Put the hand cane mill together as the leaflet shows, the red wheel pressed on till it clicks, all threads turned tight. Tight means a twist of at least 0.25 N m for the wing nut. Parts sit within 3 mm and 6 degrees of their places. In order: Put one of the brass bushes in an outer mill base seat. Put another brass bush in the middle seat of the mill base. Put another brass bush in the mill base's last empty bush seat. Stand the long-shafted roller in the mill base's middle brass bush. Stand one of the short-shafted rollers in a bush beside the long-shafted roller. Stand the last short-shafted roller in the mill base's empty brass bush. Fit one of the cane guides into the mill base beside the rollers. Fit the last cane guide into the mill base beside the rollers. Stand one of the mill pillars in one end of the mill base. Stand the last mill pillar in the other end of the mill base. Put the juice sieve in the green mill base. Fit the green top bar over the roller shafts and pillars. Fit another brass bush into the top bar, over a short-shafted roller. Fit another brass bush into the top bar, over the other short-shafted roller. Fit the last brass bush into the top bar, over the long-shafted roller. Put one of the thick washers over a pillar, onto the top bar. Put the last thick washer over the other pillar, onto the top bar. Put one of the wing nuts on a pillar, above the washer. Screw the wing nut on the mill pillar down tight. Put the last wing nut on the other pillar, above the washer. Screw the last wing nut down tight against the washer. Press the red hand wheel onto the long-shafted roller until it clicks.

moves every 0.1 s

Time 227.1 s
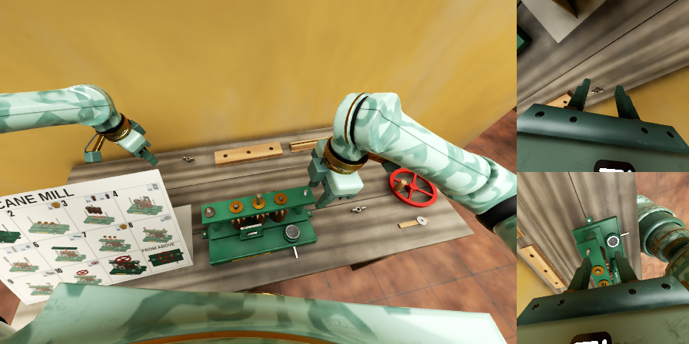C555 R535602307491600500515501401043e603573283 L416619348509599513416500555046e375536285

R556509502500495497500e534503464
R556509502500495498500
R555509502500495498500
R555509503500495498500
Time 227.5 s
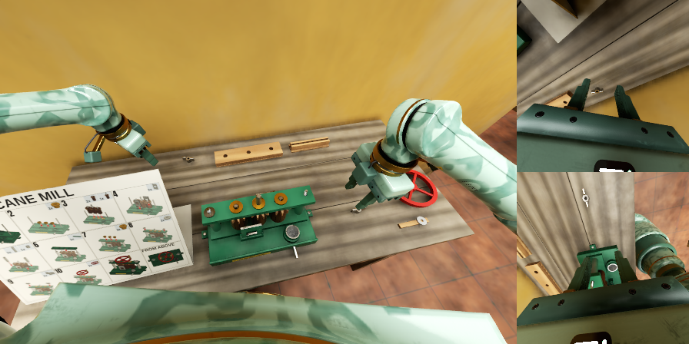C555 R558605308493600500523501403043e616573266 L416619348509599513416500555046e375536285

R555509502500495498500e519499464
R555509502500495498500e515500466
R555509502500495498500e513498469
R554509502500495498500e511497473
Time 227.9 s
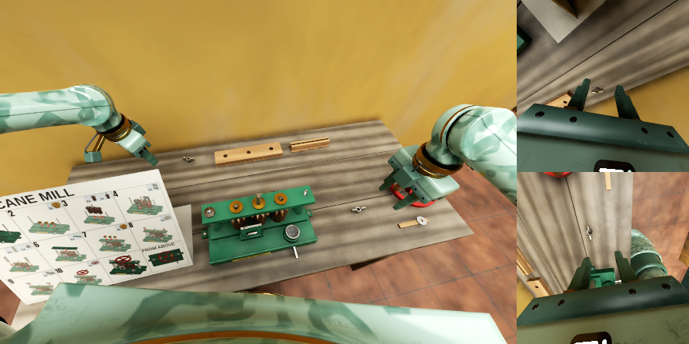C555 R582609310495600500531501405043e623573252 L416619348509599513416500555046e375536285

R554509502500495498500e508498476
R554511502500496498500e505500479
R553515502500496498500e501505482
R551519502500495498500e497510486
